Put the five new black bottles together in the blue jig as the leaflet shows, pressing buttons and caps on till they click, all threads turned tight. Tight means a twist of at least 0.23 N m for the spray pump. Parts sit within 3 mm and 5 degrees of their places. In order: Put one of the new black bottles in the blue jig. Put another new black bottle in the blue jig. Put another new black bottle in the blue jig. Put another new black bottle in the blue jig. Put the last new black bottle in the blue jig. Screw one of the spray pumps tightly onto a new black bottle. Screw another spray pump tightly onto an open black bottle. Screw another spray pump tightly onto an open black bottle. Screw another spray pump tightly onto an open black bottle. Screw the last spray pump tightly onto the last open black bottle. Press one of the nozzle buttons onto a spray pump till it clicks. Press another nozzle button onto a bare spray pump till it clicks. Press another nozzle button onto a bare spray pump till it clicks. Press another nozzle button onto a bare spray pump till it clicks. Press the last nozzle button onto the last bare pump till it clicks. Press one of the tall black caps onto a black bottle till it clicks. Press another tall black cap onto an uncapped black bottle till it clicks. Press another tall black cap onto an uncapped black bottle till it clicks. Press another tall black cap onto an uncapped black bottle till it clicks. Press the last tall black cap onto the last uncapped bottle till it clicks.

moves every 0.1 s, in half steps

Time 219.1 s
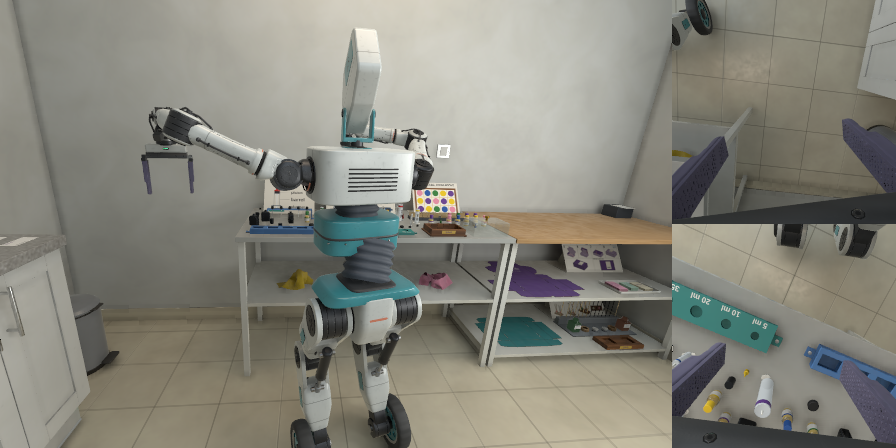C516 R513561608500600500407500465128e588504603 L349559535500600500407500464128e393500474

hold
B500500502
B500500506
B500500511
B500500517
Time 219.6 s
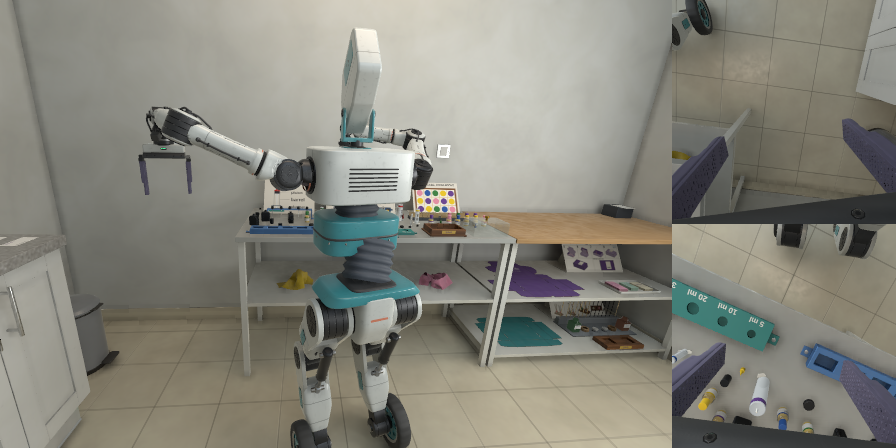C516 R511561607500600500407500462128e586504604 L348559530500600500407500462128e394500472

B500500523
L500500497 B500500529
R498500499 B500500534
B500500539
B500500544
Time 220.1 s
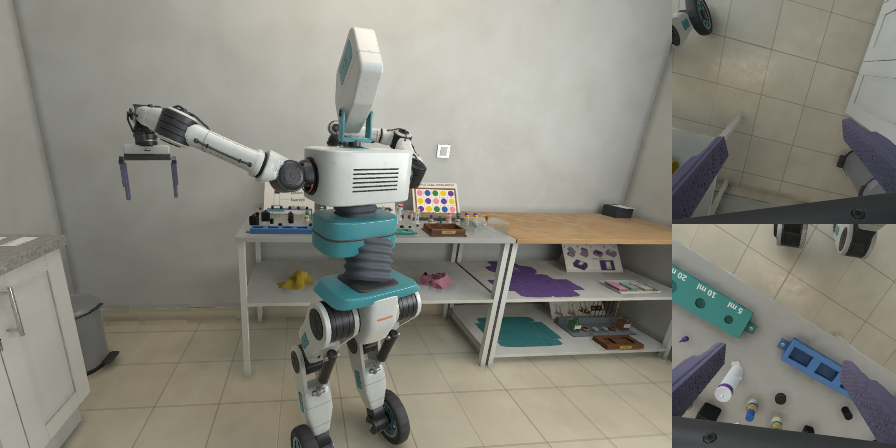C516 R497561605500600500413500451128e573504610 L346559507500600500413500451128e398500457

B500500549
B500500554
L500500497 B500500558
B500500562
B500500566
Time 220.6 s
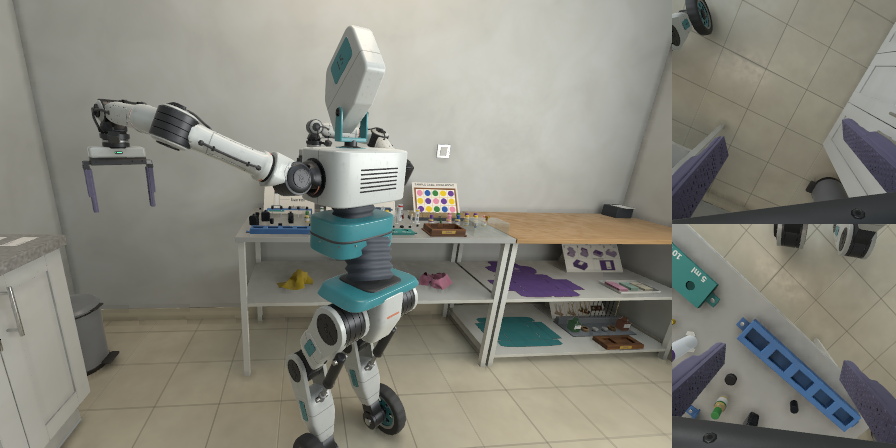C516 R474561596500600500426500433128e548504618 L348559468500600500426500433128e409500431

R498500499 B500500570
B500500573
B500500575
B500500577
B500500579
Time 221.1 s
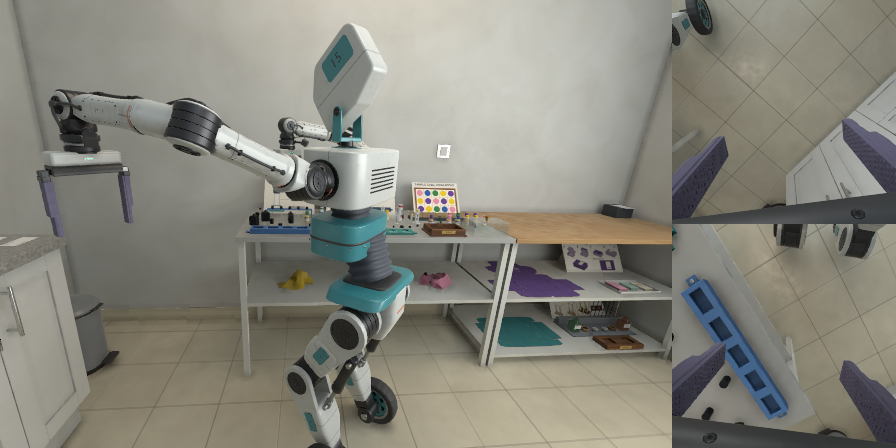C516 R448561578500600500448500414128e513504620 L364559419500600500448500414128e433500401

B500500581
B500500583
L501500498 B500500584
B500500584
B500500584
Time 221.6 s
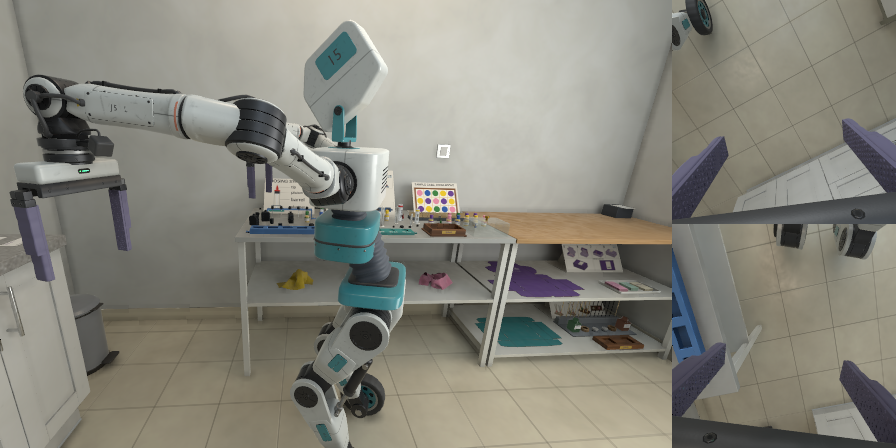C516 R426561549500600500478500402128e475504610 L397559372500600500478500402128e468500377

B500500584
B500500583
B500500581
B500500580
B500500579
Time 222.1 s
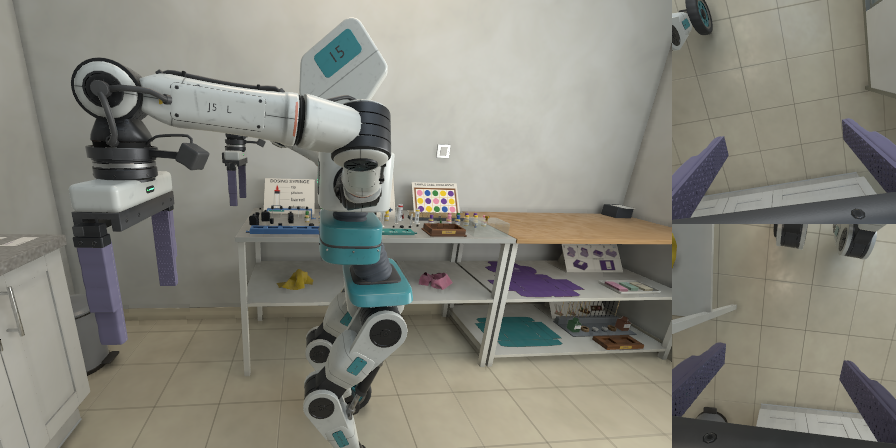C516 R415561516500600500510500400128e442504589 L443559339500600500510500400128e509500366

B500500576
B500500573
L499500502 B500500570
B500500567
B500500564
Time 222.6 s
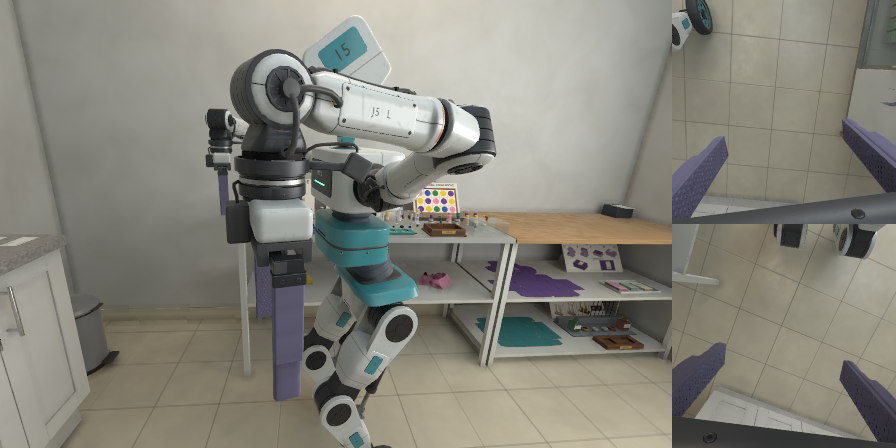C516 R414561486500600500536500407128e420504563 L489559323500600500536500407128e546500367

B500500560
B500500555
R499500502 B500500551
B500500546
L497500500 B500500541
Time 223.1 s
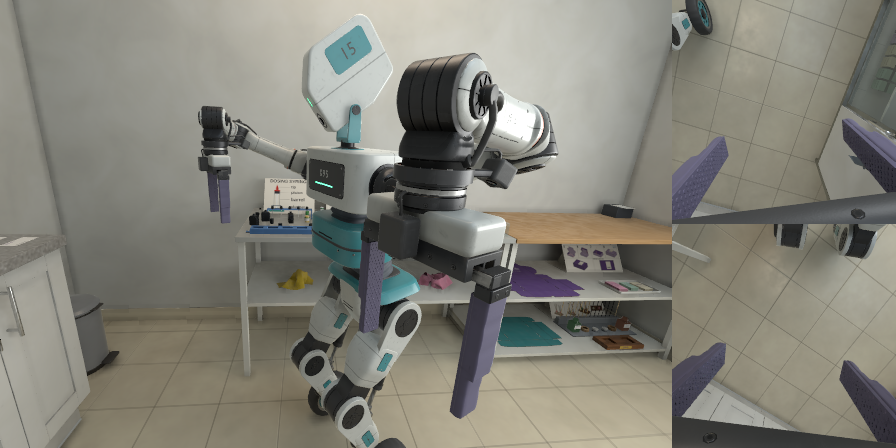C516 R419561465500600500554500416128e409504540 L524559320500600500554500416128e572500375

B500500536
B500500531
B500500525
B500500519
R499500502 B500500514
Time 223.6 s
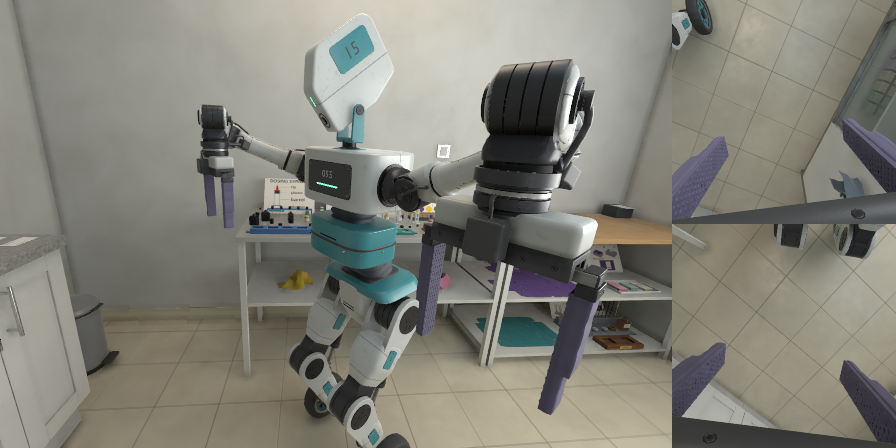C516 R422561455500600500562500422128e405504527 L542559321500600500562500422128e585500381

L497500500 B500500508
hold
hold
hold
hold
hold
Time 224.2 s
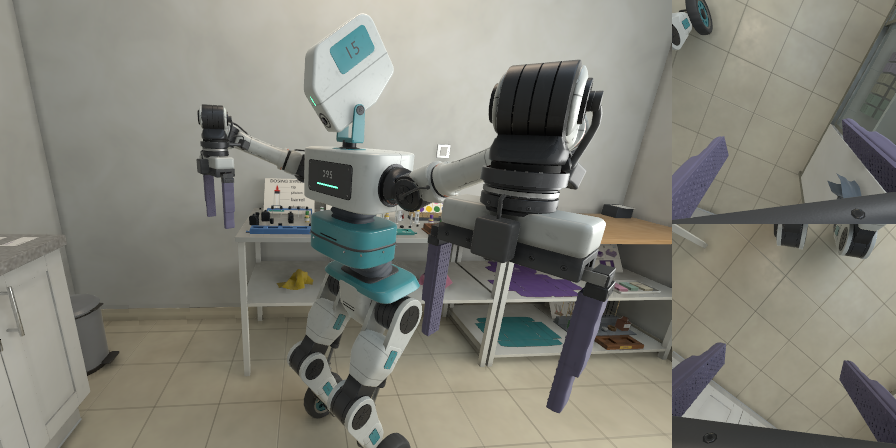C516 R423561454500600500563500422128e404504526 L543559321500600500563500422128e587500382

B496500497
B488500489
B477500478
R502498504 L500498503 B466501468
L499498502 B456502460
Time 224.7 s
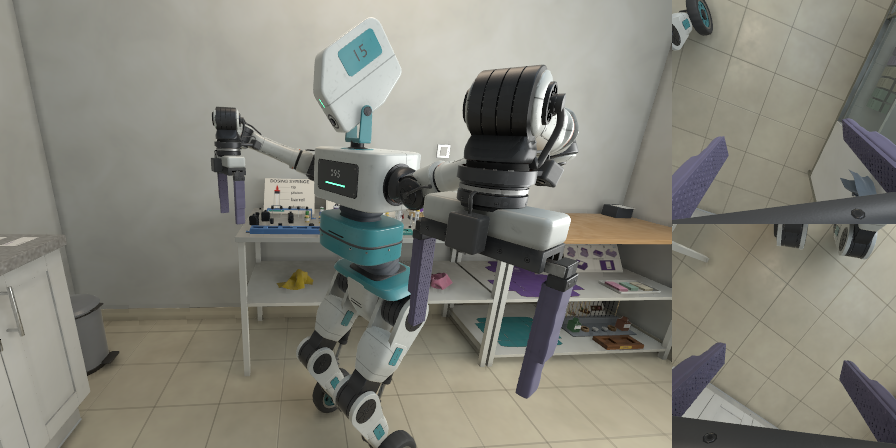C516 R429561469500600500557500418128e414504539 L538559327500600500557500418128e587500383

B448502453
L500498500 B442503447
R500500503 B438503442
B435504440
B435504439
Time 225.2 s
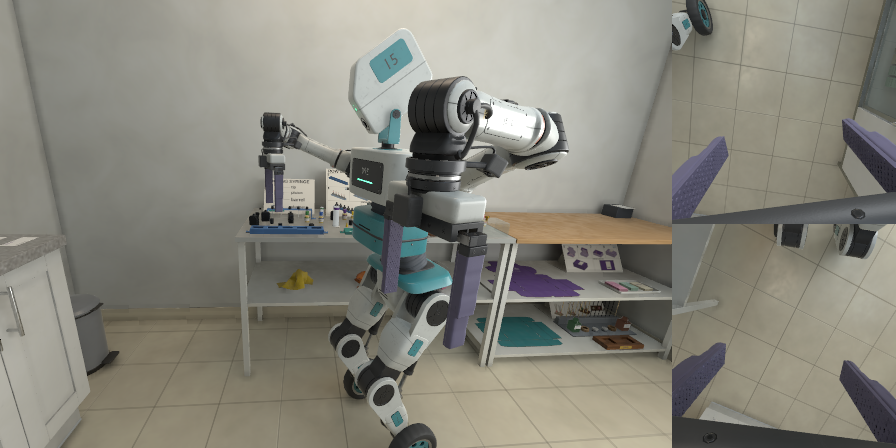C516 R453561508500600500538500407128e452504579 L529559346500600500538500407128e588500391

B436504441
B440503444
B445502449
B452502455
R498500499 B460502463
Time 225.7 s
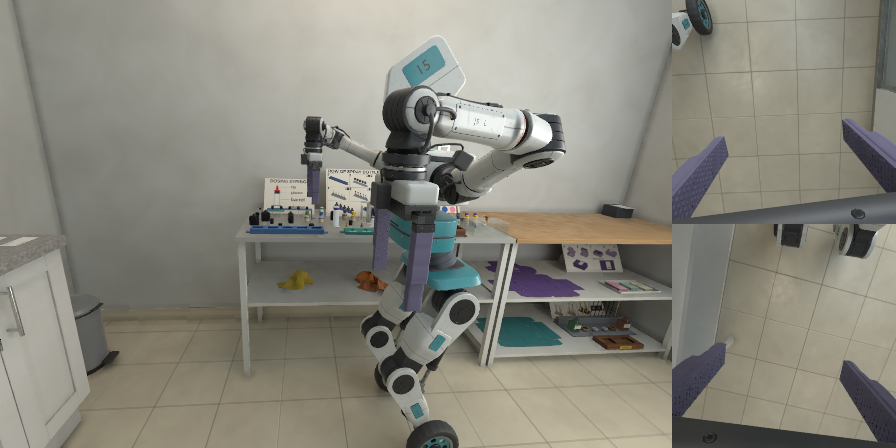C516 R482561539500600499519499402128e497504610 L525559365500600500519500402128e592500397

B470501472
R498500496 L500502497 B480500481
L500502500 B491500491
L501502498
hold
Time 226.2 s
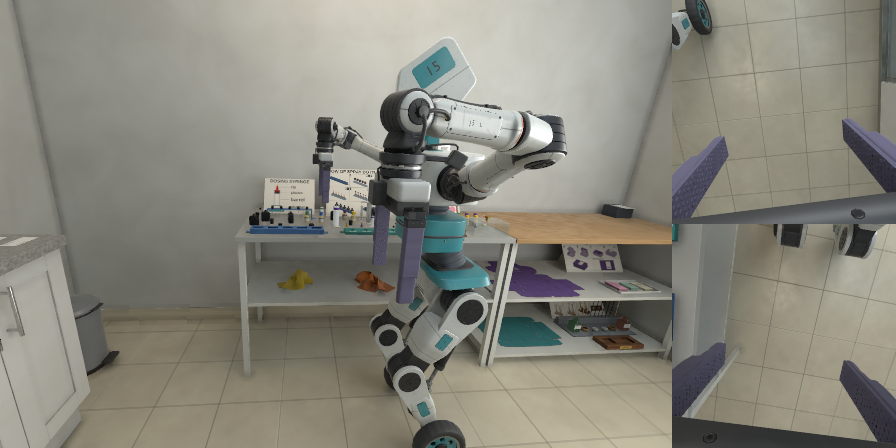C516 R490561545500600500514500401128e511504617 L525559369500600500514500401128e594500399

hold
hold
hold
hold
R510504524500504500460
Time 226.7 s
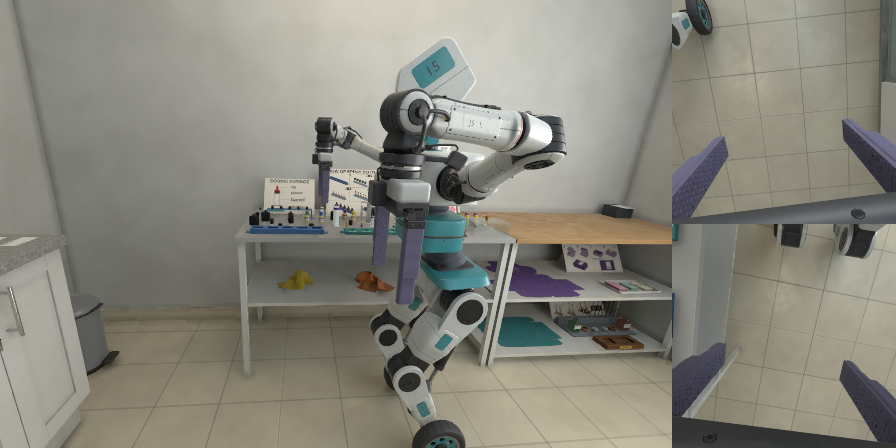C516 R490561545500600500514500401128e511504616 L525559369500600500514500401128e593500399

R523508551500510500460
R532510575500522500460
R537510588500536500500
R541512594501544498460
R543514595501548498460e565518584
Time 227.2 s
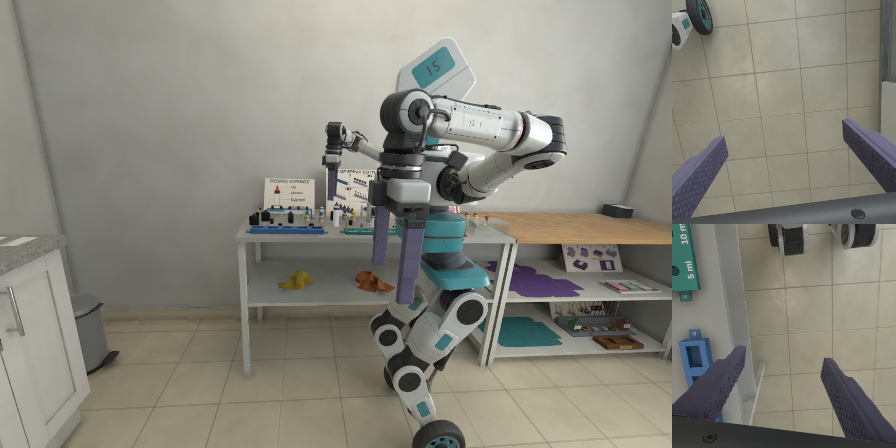C516 R499564568499600500484499401074e521508636 L525559369500600500514500401128e593500399

R542514596501550498461e573520580
R542512596501550498500
R542512596501550498500
R542512596501550498500
R543512595501550498500
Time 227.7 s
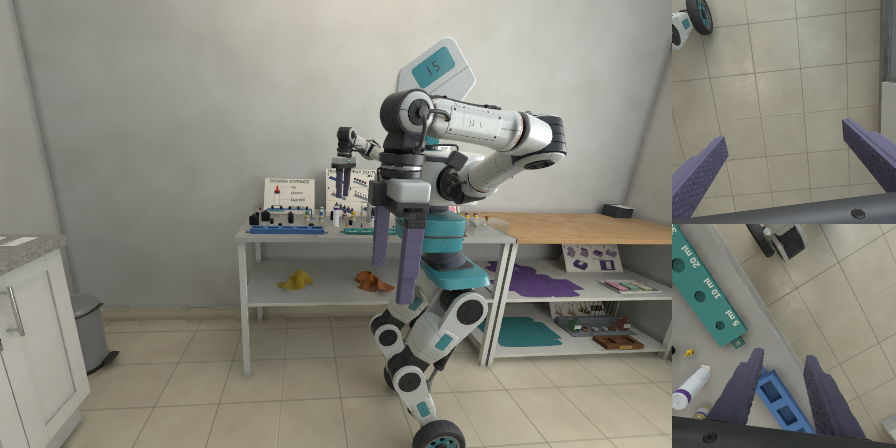C516 R511567594499600499440499420045e544518657 L525559369500600500514500401128e593500399

R543512595501550498500
R544512596501550498500
R543512595501548498500
R542512589502546497500
R541510581502542497500
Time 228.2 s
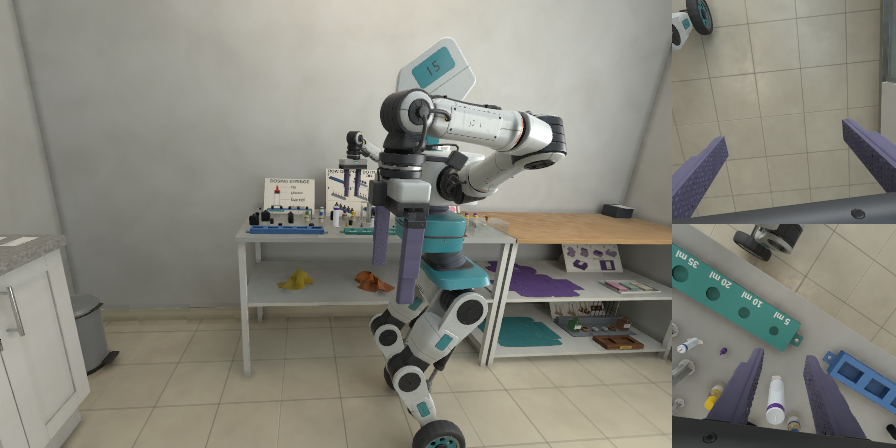C516 R522571619500600499411499454045e570534666 L525559369500600500514500401128e593500399

R541510581503544500500e590530501
R545512589503548500500e605514494
R551512593501548498500e609500485
R550510592501548498500e611484479
R551512591501550498500e607466471
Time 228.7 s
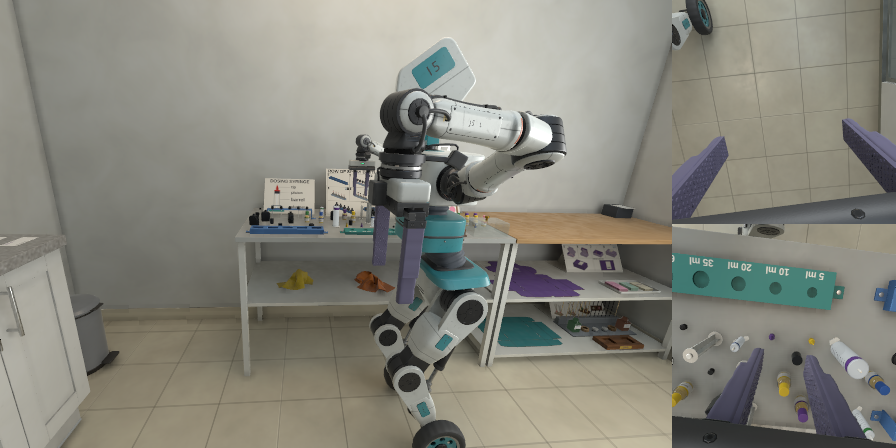C516 R535574644500600499400500498045e599537663 L525559369500600500514500401128e593500399

R551512591503550500500e596456466
R551512591503548500500e582446461
R551512591502548501500e570432457
R551514591502550501500e551448463
R549516589503550500500
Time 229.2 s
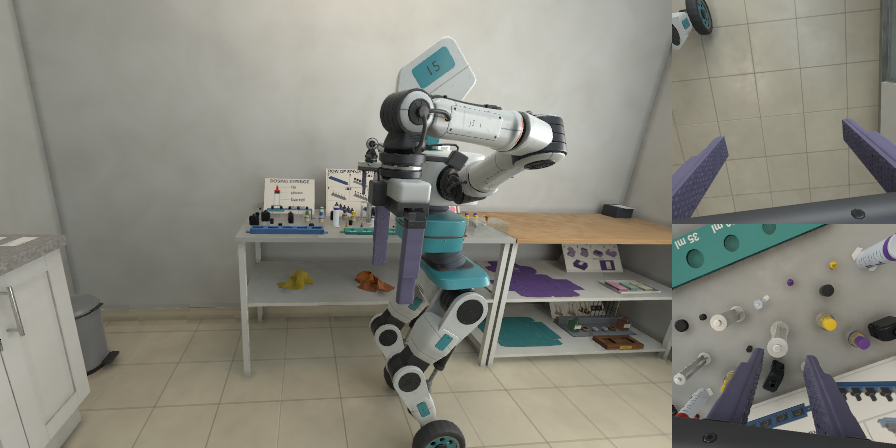C516 R549578669500600500411500545045e620523653 L525559369500600500514500401128e594500399

R547528585501546498500
R544542579500540500500
R534548556502530501500
R518548530502516501500
R505534511e503512500
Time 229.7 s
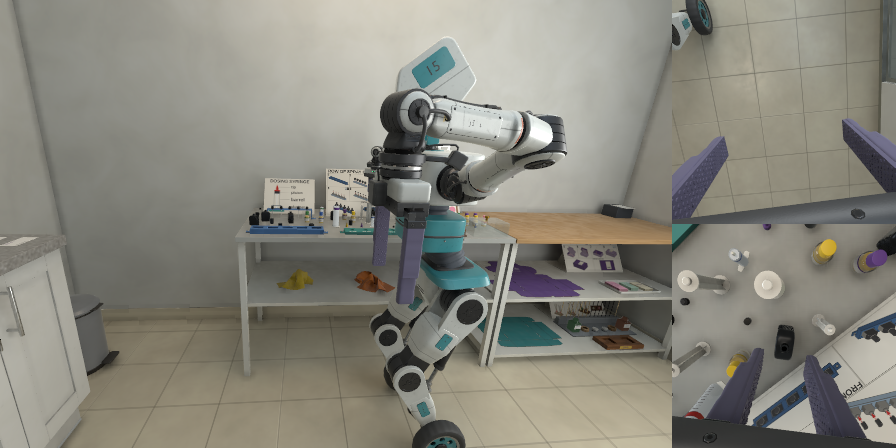C516 R558589685500600499426500568045e624523651 L525559369500600500514500401128e593500399

R500516503e499510502
Re499508502
R498500499501500498500
hold
hold
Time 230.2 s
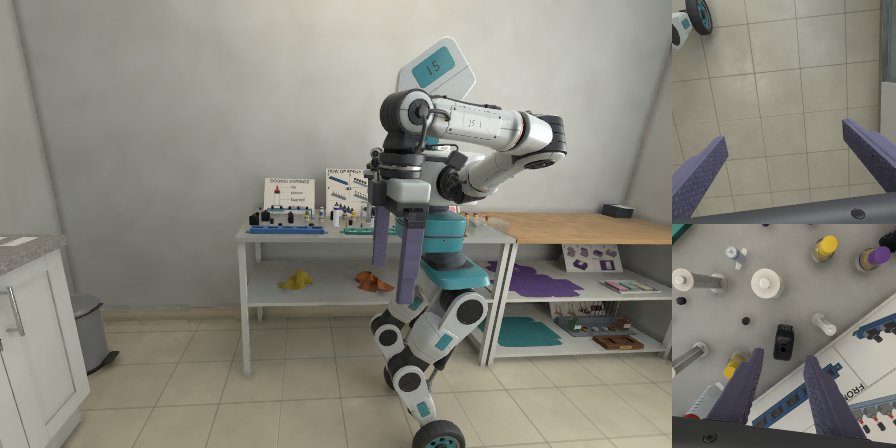C516 R557590685500600500426500568045e624525651 L525559369500600500514500401128e594500399

R500516500
R502542501
R502564501
R502574501500498500500
R500566500e498520503
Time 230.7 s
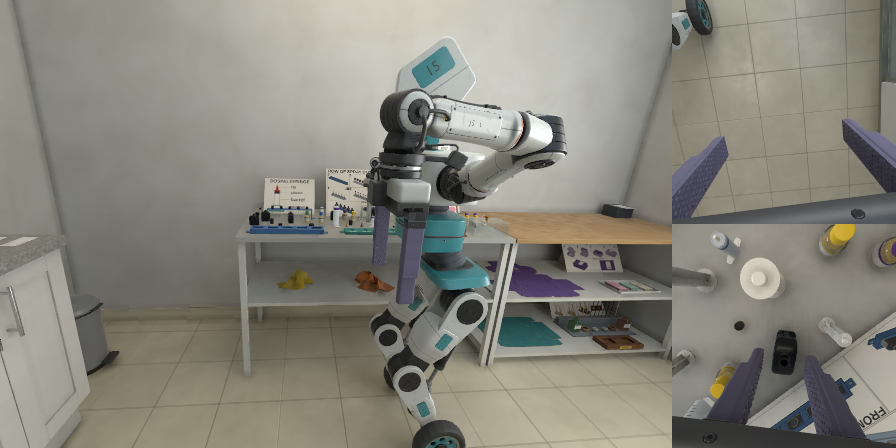C516 R558605685501600500426501567045e624527651 L525559369500600500514500401128e594500399

R500546500e498522503
R500526500e499510502
hold
hold
hold
R500500500500500500460
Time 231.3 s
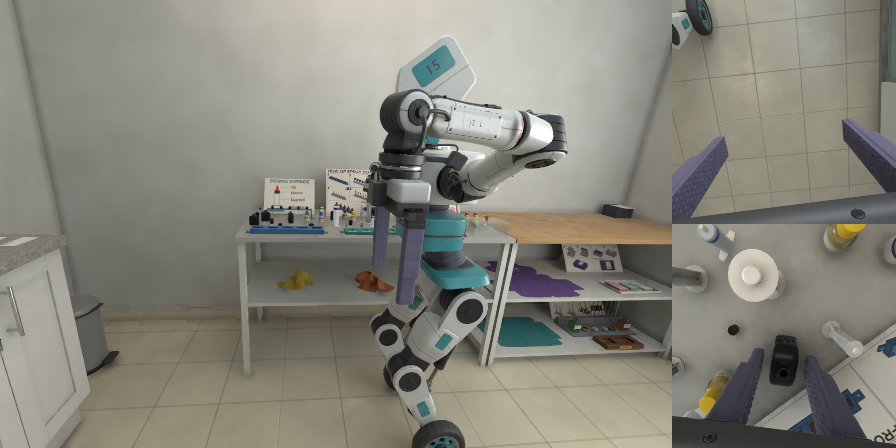C516 R558609685501600500426500567045e624529652 L525559369500600500514500401128e594499398

R500500500500500500460
R500500500500500500460
hold
R500500500500500500473
hold
hold
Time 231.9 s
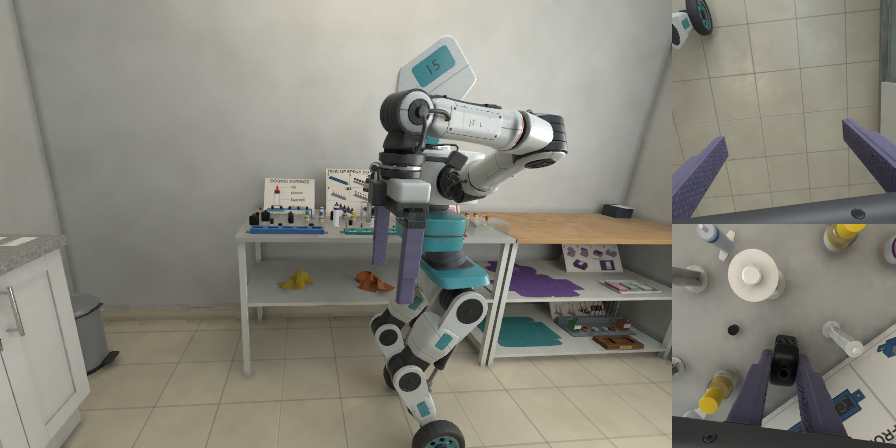C516 R558610685500600500426500567026e624529652 L525559369500600500514500401128e594499398

R500482500
R500456500
R500428497500504500500
R498408496500510500500e503480495
R491398491500514500500e498482499
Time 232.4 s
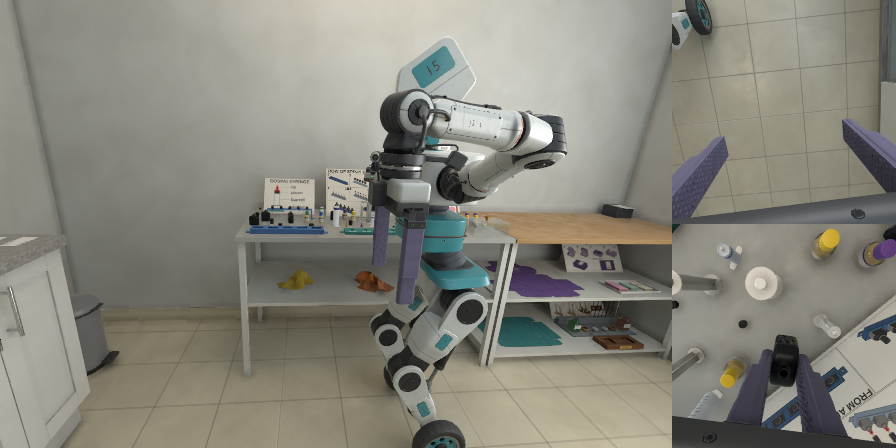C516 R557592685500600500429500571026e625525651 L525559369500600500514500401128e594500399

R485398487500516500500
R475412477498514499500
R460434464497514500500
R443462449499514502500
R431486438500516500500e456498527
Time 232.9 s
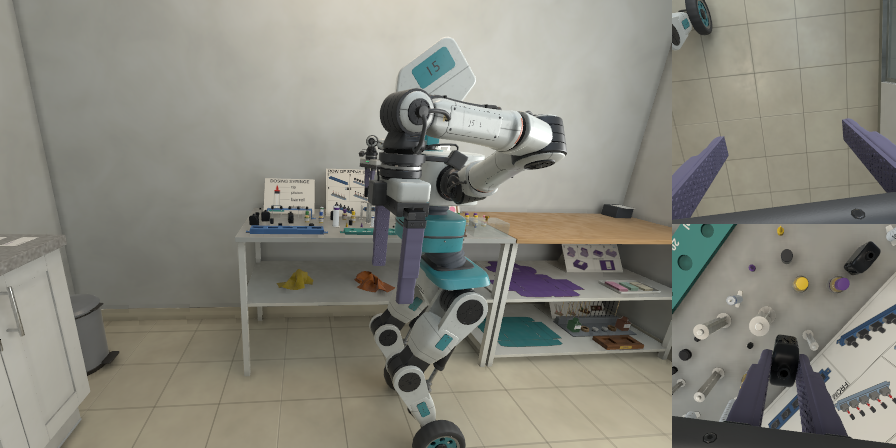C516 R547574675500600500440500580026e619519653 L525559369500600500514500401128e593500399

R424498431500516500500e449498530
R421500428499516502500e442496530
R422500427499516502500e433502531
R422500427499516502500
R423500430500516500500
